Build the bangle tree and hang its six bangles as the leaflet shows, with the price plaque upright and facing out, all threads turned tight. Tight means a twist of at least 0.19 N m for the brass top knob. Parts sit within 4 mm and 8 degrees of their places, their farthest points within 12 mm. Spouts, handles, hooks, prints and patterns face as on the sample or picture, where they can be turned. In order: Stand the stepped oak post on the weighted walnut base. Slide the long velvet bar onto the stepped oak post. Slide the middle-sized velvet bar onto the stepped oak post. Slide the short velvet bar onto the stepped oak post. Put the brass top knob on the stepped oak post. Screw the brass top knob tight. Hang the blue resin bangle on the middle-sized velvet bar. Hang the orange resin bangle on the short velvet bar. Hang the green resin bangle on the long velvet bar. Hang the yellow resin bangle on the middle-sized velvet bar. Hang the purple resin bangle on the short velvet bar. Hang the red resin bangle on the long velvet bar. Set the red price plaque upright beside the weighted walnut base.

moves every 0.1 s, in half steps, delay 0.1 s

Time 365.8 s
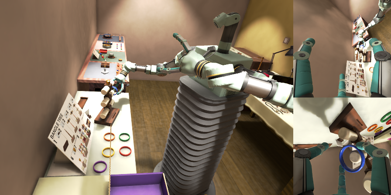C529 R452681584459567438516438423080t500453647i543524647m457524647e547639618 L534554436453507588582540541142t500582647i571459647m429459647e631559373

R500496474i475497495
R498496462
R496498460m525497495
R496498460m526497495
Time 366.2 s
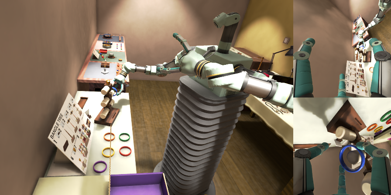C529 R452682580459567438516438423080t500453647i543524647m457524647e546640617 L534554436453507588582540541142t500582647i571459647m429459647e631559373

R496498460i474497495
R496500462
R498502466m526497494
R498502472m527497494
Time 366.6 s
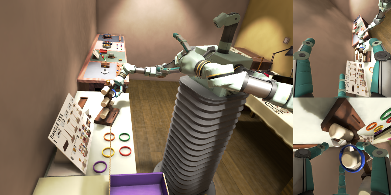C529 R451682573459567438516438423080t500453647i543524647m457524647e545642614 L534554436453507588582540541142t500582647i571459647m429459647e631559373

R498504478i473497495
R500506486
R502508494t500496500i476499496m524499496
R502506500i476500496m524500496
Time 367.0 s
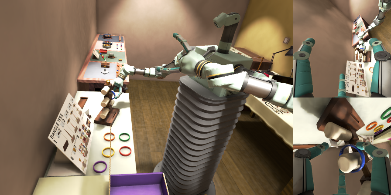C529 R450683570459567438516438423080t500453647i543524647m457524646e544643613 L534554436453507588582540541142t500582647i571459647m429459647e631559373

R502502502t500496500i477500496m523500496
R502500504t500496500i479501497m521501497
Ri480501497m520501497
R502500504t500496500i482501498m517501498
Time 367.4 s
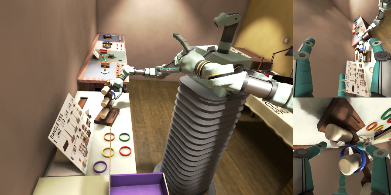C529 R450684570459567438516438423086t500448647i543526646m457526646e544644612 L534554436453507588582540541142t500582647i571459647m429459647e631559373

Ri483500498
Rt500496500i486501499m513501499
Ri488501499m512501499
Ri489501499m511501499
